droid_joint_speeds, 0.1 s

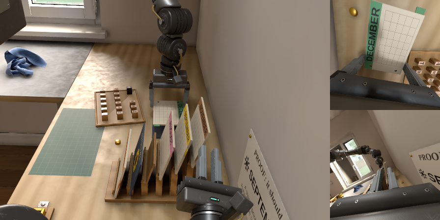R joints 46 28 -82 53 24 72 -92, 583 -119 205, 6 96 29, 97 1 -26, 16. L joints 83 35 -122 90 -54 -6 57, 507 307 60, 0 0 -100, -100 -3 0, 104. Torso joints 813. Base. Camera 484 -581 602, 1 84 -54, 100 1 4

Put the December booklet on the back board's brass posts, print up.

[0.01, -0.01, -0.03, 0.04, 0.00, -0.05, -0.01, 0.85, -0.04, 0.01, -0.01, -0.07, 0.04, 0.01, -0.07, 0.18, 0.000, 0.000, 0.000, 0.00]
